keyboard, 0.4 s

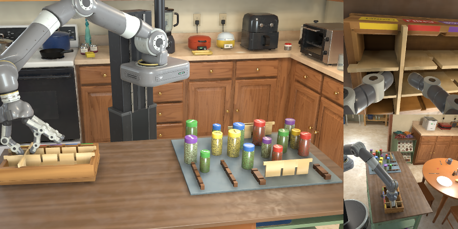R -511 576 1211, 19 97 -11, 98 -18 10, 20, tips 0 -23 176, 30 121 161, 0 20 178, -30 124 157. Base. Camera 660, 0 35 94, 100 0 0

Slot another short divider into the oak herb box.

> d46 r39 s3 e2
